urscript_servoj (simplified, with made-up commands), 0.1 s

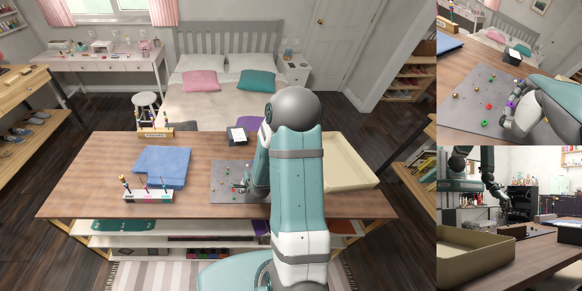R joints 5 37 141 -37 24, 456 -8 913, 10 23 -97, 92 -40 0, 3, tips 18 33 106, 18 59 108, 7 44 65. Torso joints 725. Base. Head -8 47. Camera -7 162 1680, 69 -10 -72, -14 -99 0
servoj([0.0859, 0.6517, 2.4616, -0.6472, 0.4129])
rq_move(246)
set_thumb([0.018, 0.033, 0.106])
set_index([0.018, 0.059, 0.108])
set_middle([0.007, 0.044, 0.065])
set_torso([0.725])
set_base([0.000, 0.000, 0.0000])
set_head([-0.1403, 0.8121])

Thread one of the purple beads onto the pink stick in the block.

servoj([-0.0454, 0.5772, 2.4534, -0.5666, 0.4267])
rq_move(255)
set_thumb([0.018, 0.037, 0.104])
set_index([0.019, 0.053, 0.105])
set_middle([0.007, 0.045, 0.063])
set_base([0.000, 0.000, 0.0001])
